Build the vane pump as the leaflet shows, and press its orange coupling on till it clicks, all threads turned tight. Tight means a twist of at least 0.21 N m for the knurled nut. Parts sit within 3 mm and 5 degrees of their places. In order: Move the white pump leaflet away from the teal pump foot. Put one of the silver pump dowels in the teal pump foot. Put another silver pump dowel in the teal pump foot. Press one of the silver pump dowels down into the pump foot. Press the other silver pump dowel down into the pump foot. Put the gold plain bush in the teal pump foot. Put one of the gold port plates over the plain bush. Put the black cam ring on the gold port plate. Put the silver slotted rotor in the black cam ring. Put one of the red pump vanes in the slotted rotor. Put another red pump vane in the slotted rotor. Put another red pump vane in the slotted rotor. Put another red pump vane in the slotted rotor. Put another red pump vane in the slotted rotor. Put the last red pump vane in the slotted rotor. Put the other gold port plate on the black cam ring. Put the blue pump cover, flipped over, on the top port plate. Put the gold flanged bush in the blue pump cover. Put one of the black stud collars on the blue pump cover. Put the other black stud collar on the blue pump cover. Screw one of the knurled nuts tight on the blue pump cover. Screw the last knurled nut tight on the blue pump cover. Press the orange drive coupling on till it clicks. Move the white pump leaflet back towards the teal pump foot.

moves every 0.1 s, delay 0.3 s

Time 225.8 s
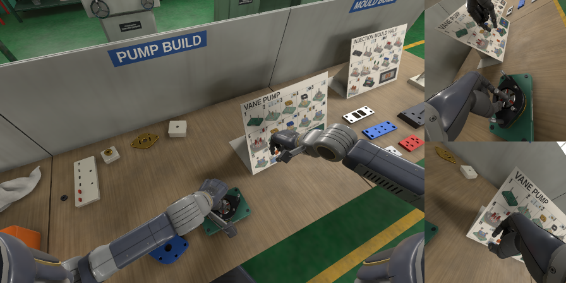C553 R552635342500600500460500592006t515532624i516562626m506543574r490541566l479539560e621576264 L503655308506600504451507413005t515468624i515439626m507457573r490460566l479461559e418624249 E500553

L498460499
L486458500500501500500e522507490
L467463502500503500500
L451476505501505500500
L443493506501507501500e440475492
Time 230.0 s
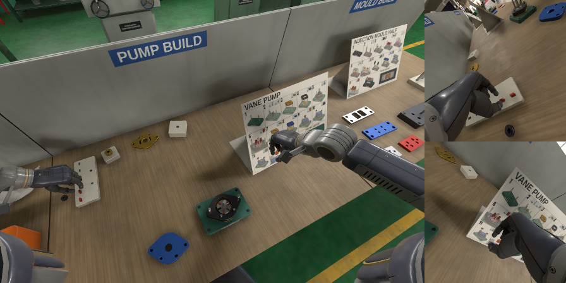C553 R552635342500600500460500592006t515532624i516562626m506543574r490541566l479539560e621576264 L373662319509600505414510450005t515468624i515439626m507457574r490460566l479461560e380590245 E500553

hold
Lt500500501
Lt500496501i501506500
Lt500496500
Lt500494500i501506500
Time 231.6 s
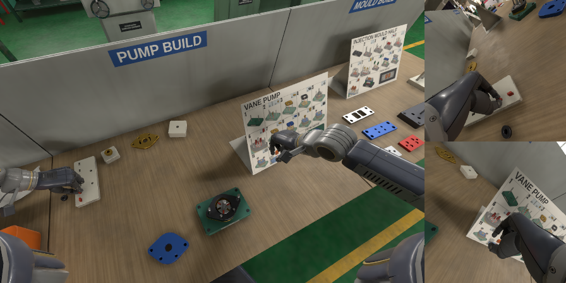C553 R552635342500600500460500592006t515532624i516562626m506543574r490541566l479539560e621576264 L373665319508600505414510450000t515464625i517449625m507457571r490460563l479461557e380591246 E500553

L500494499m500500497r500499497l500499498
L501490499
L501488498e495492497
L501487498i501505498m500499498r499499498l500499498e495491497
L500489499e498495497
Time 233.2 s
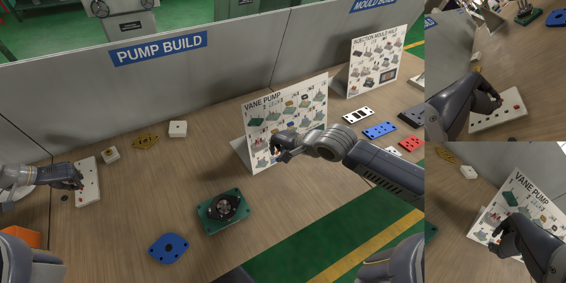C553 R552635342500600500460500592006t515532624i516562626m506543574r490541566l479539560e621576264 L380655320508600505417509445000t515464625i517449625m507455563r490457555l478458551e380588238 E500553

L548475503501490499500e499492487
L548475503501489499500
L548475502500489499500t502489497
L548476502500489499500
L548476503500489499500
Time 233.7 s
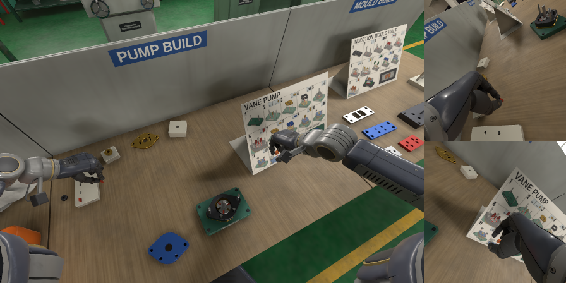C553 R552635342500600500460500592006t515532624i516562626m506543574r490541566l479539560e621576264 L404643322506600507428509431000t515464625i517449625m507455563r490457555l478458551e380585227 E500553

L548475502500490500500
L547475502500489500500
L547476503501489499500
L548476503501489499500
L547476503500489500500
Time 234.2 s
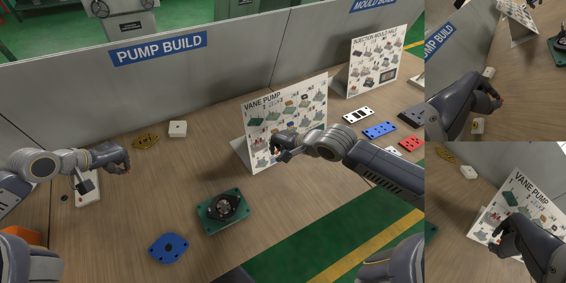C553 R552635342500600500460500592006t515532624i516562626m506543574r490541566l479539560e621576264 L428631325505600508442510419000t515464625i517449625m507455563r490457555l478458551e376579231 E500553

L547478502500488500500
L549483499500486500500e525511575
L549488496500484499500e538509578
L546498491501482499500e547512570
L541508486501482500500
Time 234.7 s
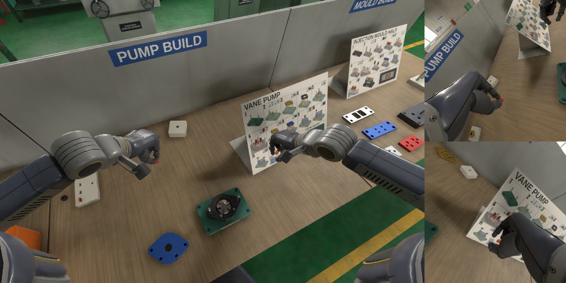C553 R552635342500600500460500592006t515532624i516562626m506543574r490541566l479539560e621576264 L457616327503599510462510408000t515464625i517449625m507455563r490457555l478458551e380587258 E500553

L534517482501482500500
L529524480500481500500
L525529479500481501500t502488496i500504498
L523530478500482501500e547503523
L519526481500486500500e540463543
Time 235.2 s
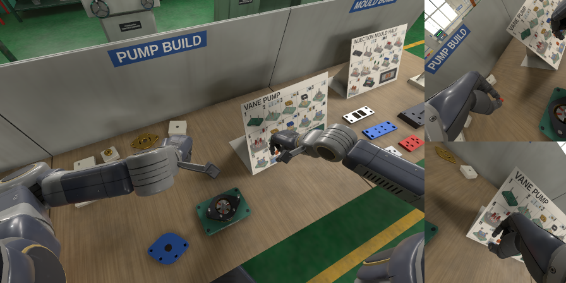C553 R552635341500600500460500592006t515532624i516562626m506543574r490541566l479539560e621576264 L480617322500599512494512401000t515464625i517449625m507455563r490457555l478458551e404595292 E500553

L514519486500488500500e537451544
L511516488500489500500e539462529
L514519486500488499500e544474518
L518524482500485499500e552483511
L518527481500484500500e551493503
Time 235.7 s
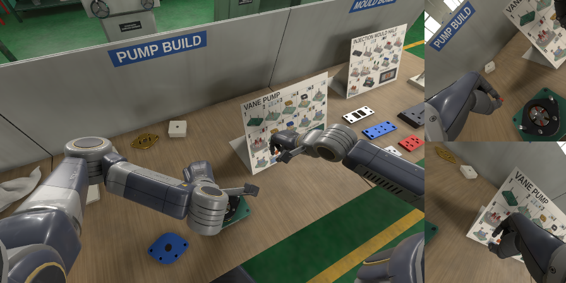C553 R552635341500600500460500592006t515532624i516562626m506543574r490541566l479539560e620576264 L492632312496599512524512404000t515464625i517449625m507455563r490457555l478458551e429589309 E500553

L515528485500487500500e537506495
L510526490499491499500e520513492
L504521494
L500514497500499500500
hold
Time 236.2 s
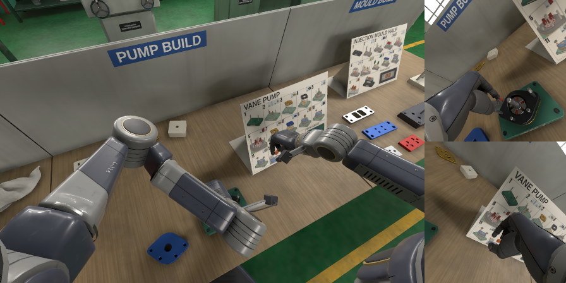C553 R552635341500600500460500592006t515532624i516562626m506543574r490541566l479539560e620576264 L501645305493599511547513413000t515464625i517449625m507455563r490457555l478458551e454582314 E500553

hold
hold
L499502499500500499500
L498505499
L498505499
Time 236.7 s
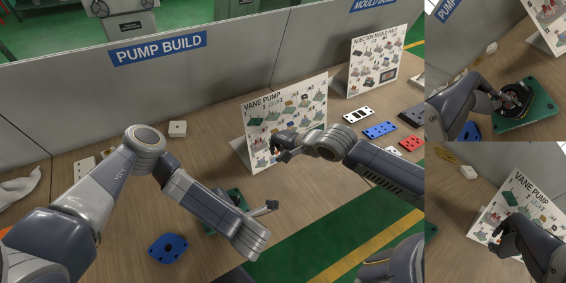C553 R552635341500600500460500592006t515532624i516562626m506543574r490541566l479539560e620576264 L503652303493599510551513415000t515464625i517449625m507455563r490457555l478458551e457586312 E500553

L499504499
L499504499
L499504499
hold
hold
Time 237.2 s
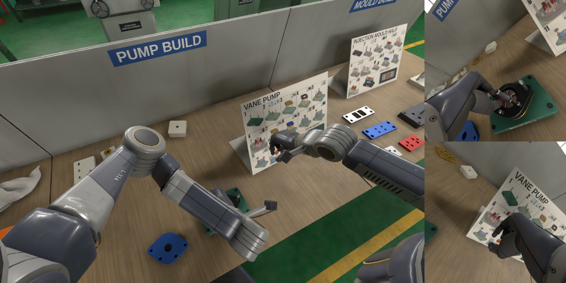C553 R552635341500600500460500592006t515532624i516562626m506543574r490541566l479539560e620576264 L503654303494599510551512415000t515464625i517449625m507455563r490457555l478458551e456587311 E500553

hold
hold
hold
L498500499
hold
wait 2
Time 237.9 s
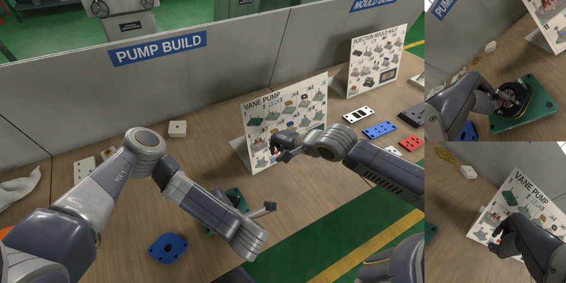C553 R552635341500600500460500592006t515532624i516562626m506543574r490541566l479539560e620576264 L502655303494599510551512415000t515464625i517449625m507455563r490457555l478458551e456588311 E500553

L500499500
L502499501
hold
hold
L499500499
hold
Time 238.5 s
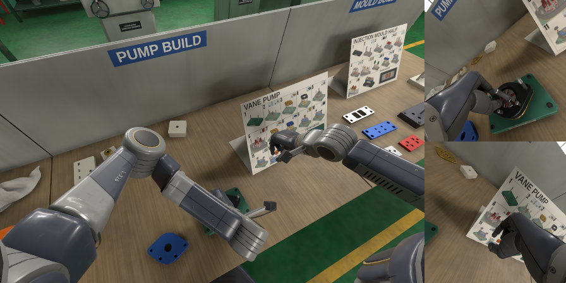C553 R552635341500600500460500592006t515532624i516562626m506543574r490541566l479539560e620576264 L503655303494599510551512415000t515464625i517449625m507455563r490457555l478458551e456587311 E500553

Lt502491497i500503499
Lt501497499i500501500
Lt500501500i500499500
Lt500502500i500498500
Lt500503500i499497501
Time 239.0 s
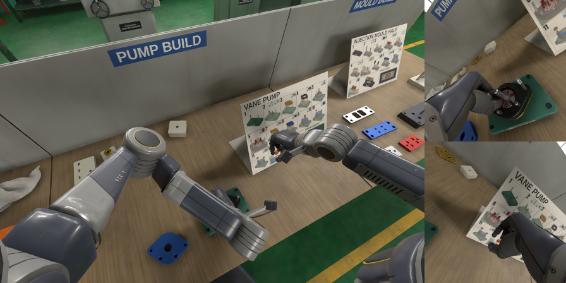C553 R552635341500600500460500592006t515532624i516562626m506543574r490541566l479539560e620576264 L503655303494599510551512415000t515464625i517449625m507455563r490457555l478458551e456588311 E500553

Lt500503499i499494501
Lt500507499i498486500m500501505r500502504l500501504
Lt500504500i499490500m500502507l500501503
Lt500499500m500503505r500502507l500502505
Lt500496500i500499499m500502504r500500504l500500503
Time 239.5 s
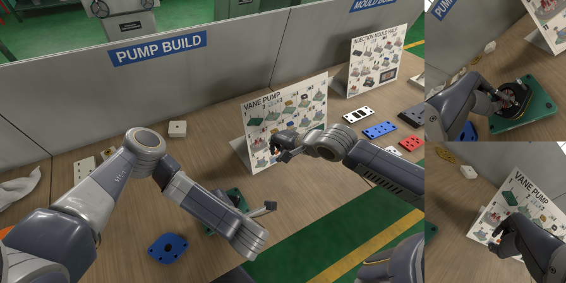C553 R552635341500600500460500592006t515532624i516562626m506543574r490541566l479539560e620576264 L503655303494599510551512415002t515468625i516447626m507455563r490457555l478458551e456588311 E500553

Lm500501503r500500504l500500503
hold
Lm499499502r500500502l500500502
L499499499r500500502l501500501
Lm500499502l501500501
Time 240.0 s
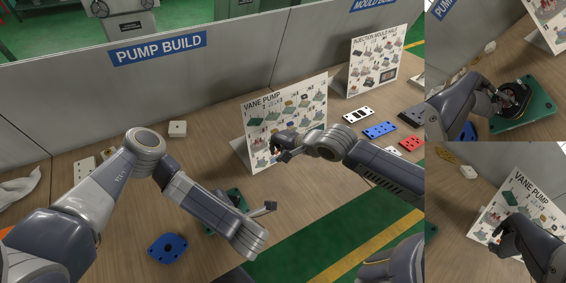C553 R552635341500600500460500592006t515532624i516562626m506543574r490541566l479539560e620576264 L503655303494599510551512415005t515468624i516438625m507458571r490459564l478460557e456588311 E500553

Lr500501501
L499498499l500501501
L499489499
L499478499e499489505
L499466499e504475510
L499456499e510457514
L499447499e513441514
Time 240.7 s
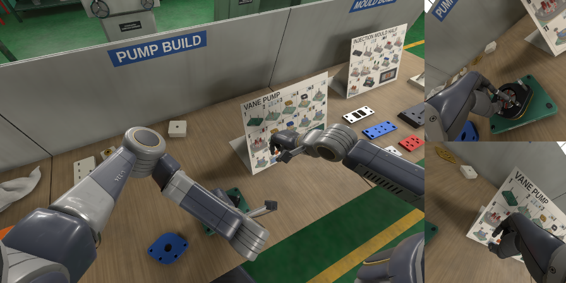C553 R552635341500600500460500592006t515532624i516562626m506543574r490541566l479539560e620576264 L503653303494599510551512415005t515468624i516438625m507457574r490460566l478461559e456587311 E500553

L499440499e511431510
Re500499501 L499436499e505429504
L498435499e499429498
L496436501497501501500e489424491
L493441503493503502500e476431487
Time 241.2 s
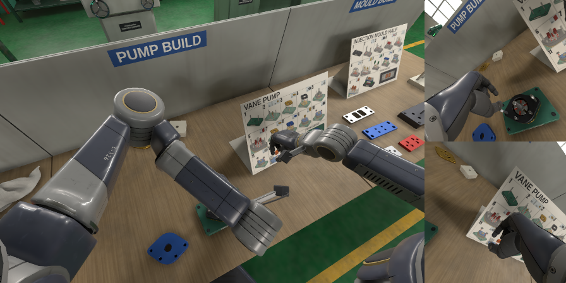C553 R552635341500600500460500592006t515532624i516562626m506543574r490541566l479539560e620576264 L503631303494599511551512415005t515468624i516438625m507457574r490460566l478461559e461561318 E500553

L487461505486508504500e461461492
L481483509480512506500e453489499
L478495512477513506500
L477499513476514505500
L475501513477516503500
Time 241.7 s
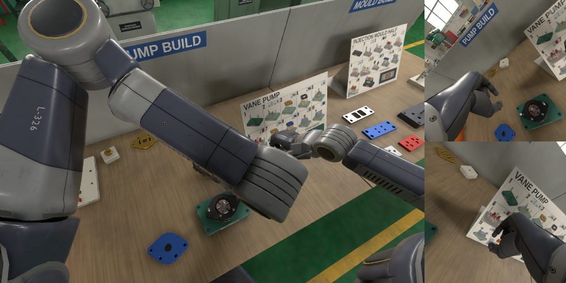C553 R552635342500600500460500592006t515532624i516562626m506543574r490541566l479539560e620576265 L500597305491600500545504411005t515468624i516438625m507457574r490460566l478461559e450527314 E500553

L472501513479518500500
L468500514480519496500
L464500516481520493500e446518483
L460499517484521491500
L456498517488522488500
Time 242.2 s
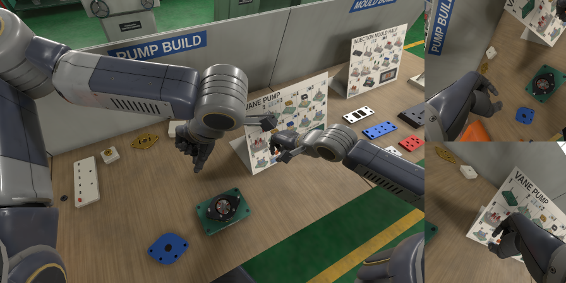C553 R552635341500600500460500592006t515532624i516562626m506543574r490541566l479539560e620576264 L486595310479590462519466408005t515468624i516438625m507457574r490460566l478461559e424533313 E500553

L451497517492522485500
L446496516495522484500
L442495514500522484500e456528453
L438496511504522483500e461527447
L436497507509520484500e468530444
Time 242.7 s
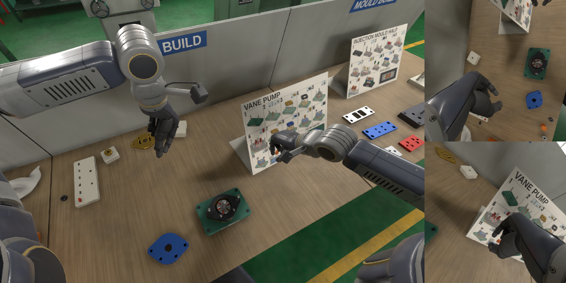C553 R552635341500600500460500592006t515532624i516562626m506543574r490541566l479539560e621576264 L463594319478582447475443422005t515468624i516438625m507457574r490460566l478461559e394546298 E500553

L435499503513518486500e476531444
L434500498517517488500e484532444
L434500494519515490500e491532445
L436501489521513494500e497530445
L437502484523511497500e503528447
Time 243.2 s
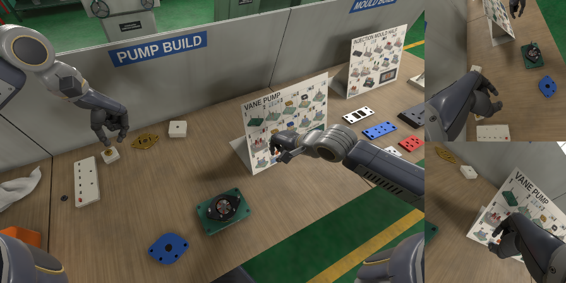C553 R552635341500600500460500592006t515532624i516562626m506543574r490541566l479539560e621576264 L430593325487593464432466435005t515468624i516438625m507457574r490460566l478461559e376562268 E500553

L438503479524508500500e510532452
L440505475525507502500e517537458
L444514475524506502500e521536464
L451525478520505502500e523532472
L470542487513503502500e523531483
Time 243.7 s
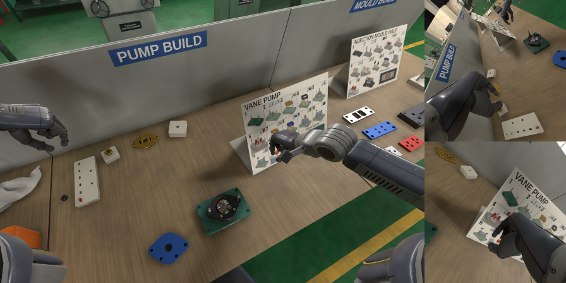C553 R552635342500600500460500592006t515532624i516562626m506543574r490541566l479539560e621576264 L394594320494600508416499445005t515468624i516438625m507457574r490460566l478461559e376580238 E500553

L489557495505502502500e524532493
L499564499e528537504
L501563500e534540513
L502561500e534536516
L501557499e533530518
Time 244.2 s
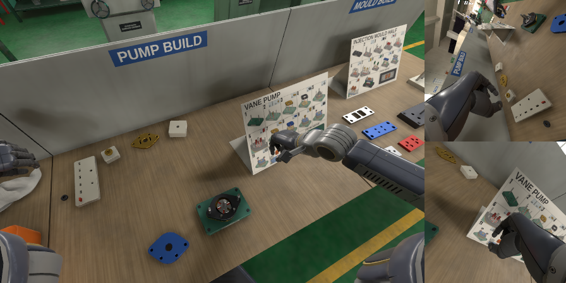C553 R552635342500600500460500592006t515532624i516562626m506543574r490541566l479539560e621576265 L374613312493592538413513453005t515468624i516438625m507457574r490460566l478461559e389600226 E500553

L501549498e527522515
L501541498e520515511
L500530499e514510509
L501520500
L500510499
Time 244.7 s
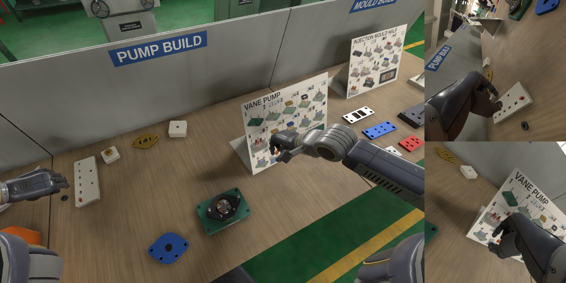C553 R552635342500600500460500592006t515532624i516562626m506543574r490541566l479539560e621576264 L374646312493592538412512454005t515468624i516438625m507457574r490460566l478461559e406617234 E500553

L500502499
hold
hold
hold
hold
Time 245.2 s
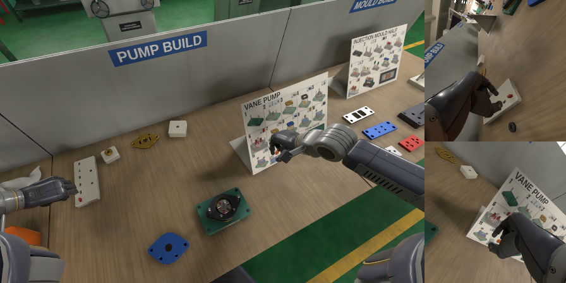C553 R552635342500600500460500592006t515532624i516562626m506543574r490541566l479539560e621576264 L374656312492592538412512453005t515468624i516438625m507457574r490460566l478461559e410620236 E500553

hold
hold
L501499499
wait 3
L503506498
L506513497e511506503
L506516497e513507506
L505516498
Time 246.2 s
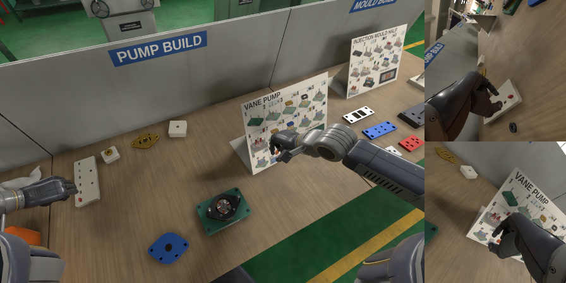C553 R552635342500600500460500592006t515532624i516562626m506543574r490541566l479539560e621576264 L374656312492592538412512453005t515468624i516438625m507457574r490460566l478461559e410620236 E500553

L503514499
L501511499
hold
L500502499
hold
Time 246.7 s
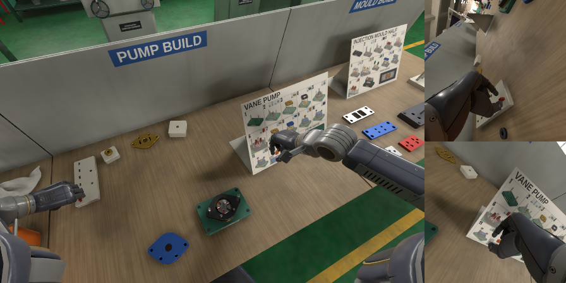C553 R552635342500600500460500592006t515532624i516562626m506543574r490541566l479539560e621576264 L377664311492592538412512454005t515468624i516438625m507457574r490460566l478461559e415623238 E500553

Lt501501501
Lt501498501i500503501
Lt501497500i500504500
Lt501496500i501505500
L501501499501501500500t501496500i501506500
Lt501496500
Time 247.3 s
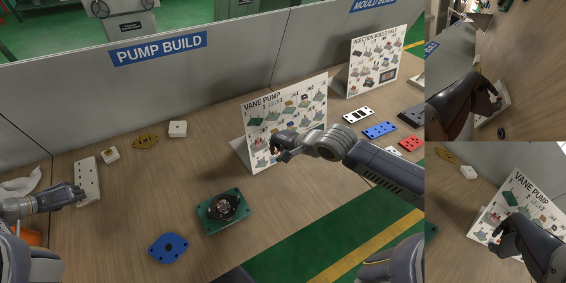C553 R552635342500600500460500592006t515532624i516562626m506543574r490541566l479539560e621576265 L376665311492592538412511453003t514466624i515439626m507457574r490460566l478461559e415623238 E500553

L501501500500500500500t501496500i500506499
Lt501499500i500503499
Lt502495498i501507497m500500499r500500499l501500499
L500501499t503491497i502510497m500500497r500500497l501500497
Li501509497
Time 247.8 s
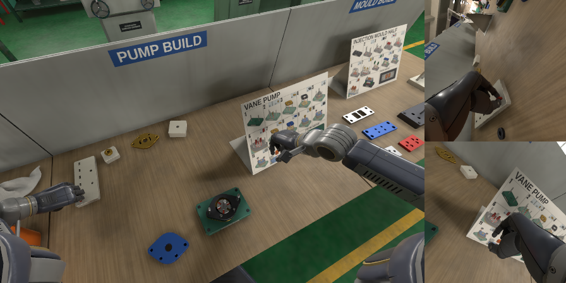C553 R552635342500600500460500592006t515532624i516562626m506543574r490541566l479539560e621576265 L376665311492592538412511454000t514462624i516445626m507457574r490460566l478461559e416623238 E500553

Lm500500497r500500497l501500497
Lm500500497r500500497
Lm500500497r500500497l500499498
L500498499m500500497r500500497l500500498
L500495500
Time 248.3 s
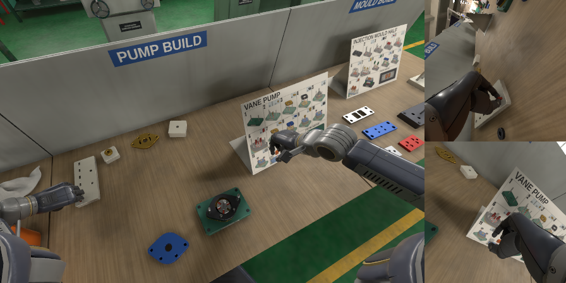C553 R552635342500600500460500592006t515532624i516562626m506543574r490541566l479539560e621576265 L376665311492592538412511454000t514462624i516447626m507457571r490460563l479461557e416623238 E500553

L500492500t501493498i501507498m500500497r500499497l500499498
L501489499t501495499i501504499m500499498r500499499
L500487499t501496499m500499499r499498500l500499500
L500488499m500500501l500500501
L500493499m500500502r500499501l500500502
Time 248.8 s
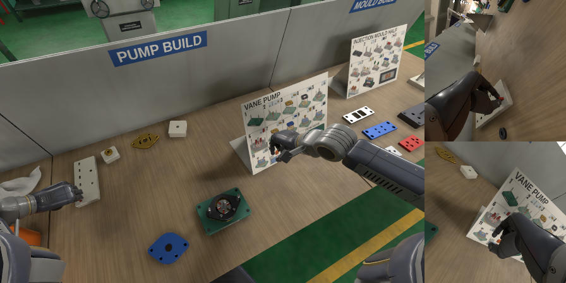C553 R552635342500600500460500592006t515532624i516562626m506543574r490541566l479539560e621576264 L377664311492592538412511454000t514462624i516447626m507457567r491460559l479461553e416623238 E500553

L500497499
hold
hold
L500490499
L500479499
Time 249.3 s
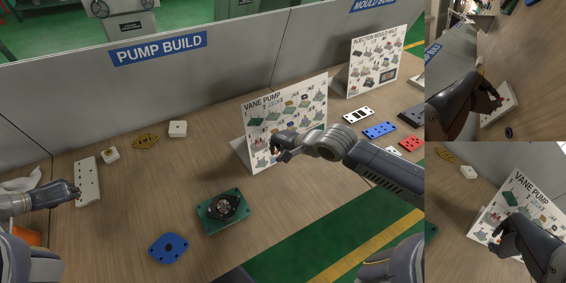C553 R552635342500600500460500592006t515532624i516562626m506543574r490541566l479539560e621576264 L377659311492592538412511454000t514462624i517446626m507456567r490458559l478459554e415623238 E500553

L500469499
L501462499
L501455499
L500449499e480489500
L500447499e477486500
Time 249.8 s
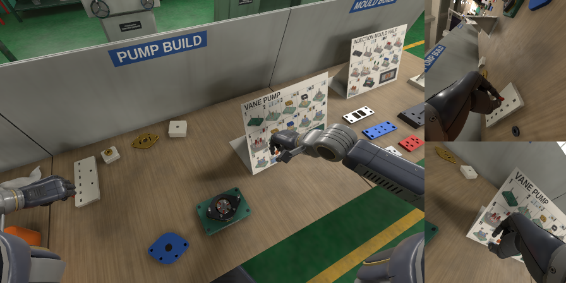C553 R552635342500600500460500592006t515532624i516562626m506543574r490541566l479539560e621576264 L377651311492592538412511454000t514462624i517446626m507456567r490458559l478459554e413622238 E500553

L500447499t501494498m500500501r500500501e476484503
L501447499t502493498i501506498e475483505
L502448500m500500499r500500499l500500499e475481507
L508450503t502492497i501508497m500500498r499500498e478481509
L516455508t502491497m500500497r499499497l500499498e480481506
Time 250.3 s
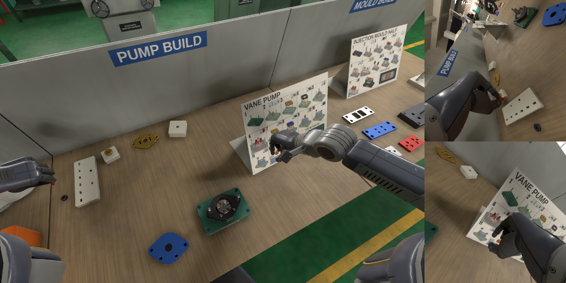C553 R552635342500600500460500592006t515532624i516562626m506543574r490541566l479539560e621576264 L377623311491592538412511454000t514462624i517446626m507456567r490458560l478459554e403616238 E500553

L529469515t501491497e486487504
L541482521500499500500m500499498r500499498l500499498e495496508
L546489523500498499500m500499498e501501514
L547492523500498499500e503503517
L549494520500498500500t502493498i501507498e504503518
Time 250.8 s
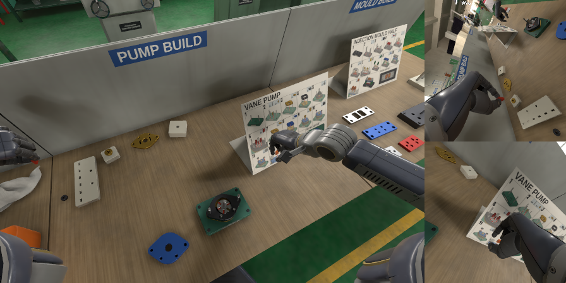C553 R552635342500600500460500592006t515532624i516562626m506543574r490541566l479539560e621576265 L382600314491592538412511454000t514462624i517446626m507456565r490458558l478459553e392606241 E500553

L550494516500497500500t501496499i500504499m500500501r500500501l501501501e504502518
L551494512500496499500m500501503r500501502l501501502e504501518
L551494509500495499500r500501503l501501502e504500519
L552495506500495500500m500501503l501501502e504499521
L553496503500494500500e504497524
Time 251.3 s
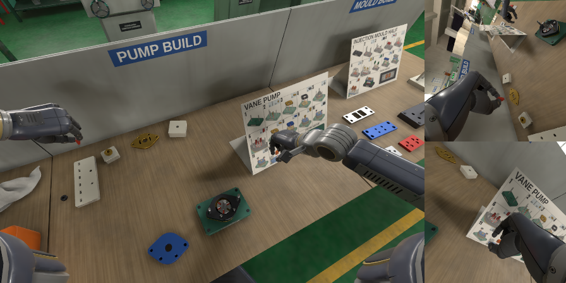C553 R552635342500600500460500592006t515532624i516562626m506543574r490541566l479539560e621576264 L410594327490593536414510450000t514462624i516446626m507455563r490457557l478458551e392607250 E500553

L553497500500493499500e504496527
L552497497500492499500e505493531
L552498494500491499500e507490536
L552498491500490499500e512487542
L552499488499490499500e518484548
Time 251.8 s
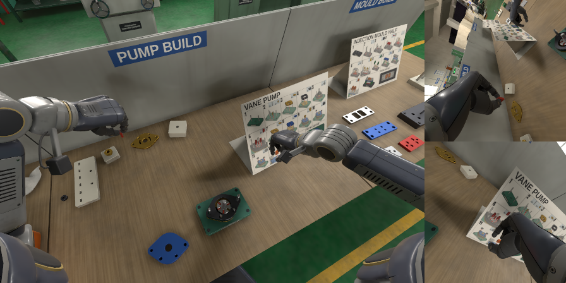C553 R552635342500600500460500592006t515532624i516562626m506543574r490541566l479539560e621576264 L439592331486593534420510440000t514462624i516446626m507456567r490458560l479460554e394605263 E500553

L551500485499491499500e525479552
L550501482500491499500t501494498i501506498e526466554
L549501479500491499500t501493498e530454555
L548501477499491499500i501507497m500499499r500500499l500499499e541448553
L547501475499492499500t502491497i502508497m500499498r500499498e553448546
